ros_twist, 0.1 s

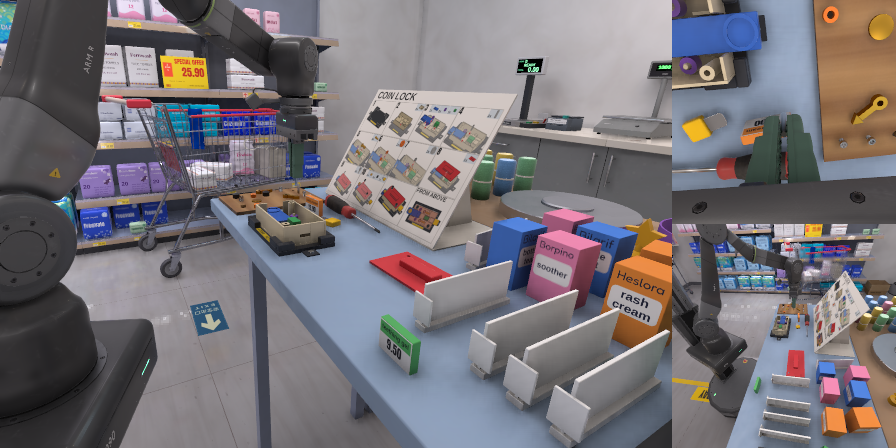R 408 386 94, 0 1 -100, -36 93 1, 5. Base. Camera 370 -440 266, 14 93 -33, 99 -14 3

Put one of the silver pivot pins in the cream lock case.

twist: {linear: {x: -0.002, y: -0.226, z: 0.000}, angular: {x: 0.00, y: 0.00, z: 0.00}}
gripper: {position: 0.000}
cmd_vel: {linear: {x: 0.000, y: 0.000}, angular: {z: 0.00}}
